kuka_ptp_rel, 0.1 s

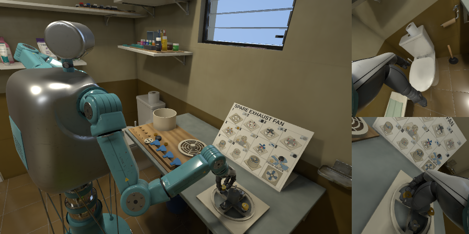R joints -1 31 40 105 37 -79 -6, 377 -562 47, -1 0 -100, 94 -33 -1, 17, tips 15 31 124, 24 63 125, 7 63 125. L joints 28 112 -45 136 45 -48 86, 365 446 157, 0 0 -100, -91 -42 0, 96, tips 15 12 123, 21 -106 124, 4 -106 125. Torso joints 316. Base. Camera -194 -767 627, 69 59 -42, 66 -75 4

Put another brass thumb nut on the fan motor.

R: PTP_REL {A1 2.58, A2 -2.43, A3 -1.89, A4 1.25, A5 -9.62, A6 -3.30, A7 9.54}
R: GRIP(3.0)
R: SET_thumb({thumb_x -0.9, thumb_y -6.1, thumb_z 2.0})
R: SET_index({index_x 1.0, index_y 1.9, index_z 1.0})
R: SET_middle({middle_x 0.1, middle_y 1.9, middle_z 1.6})
